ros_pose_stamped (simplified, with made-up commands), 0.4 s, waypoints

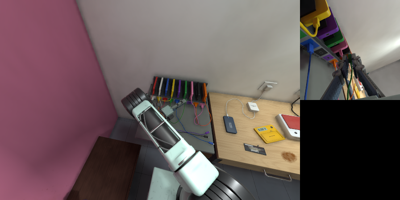R 587 60 118, 75 -65 8, -16 -6 99, 11. Base. Camera -5 154 785, 63 16 -76, 24 -97 0
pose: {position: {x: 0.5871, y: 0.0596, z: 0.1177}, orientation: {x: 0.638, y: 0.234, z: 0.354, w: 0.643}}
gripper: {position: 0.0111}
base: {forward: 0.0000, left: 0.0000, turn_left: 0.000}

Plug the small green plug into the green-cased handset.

pose: {position: {x: 0.6161, y: 0.0583, z: 0.0927}, orientation: {x: 0.618, y: 0.334, z: 0.346, w: 0.622}}
gripper: {position: 0.0004}
base: {forward: 0.0003, left: 0.0000, turn_left: 0.000}
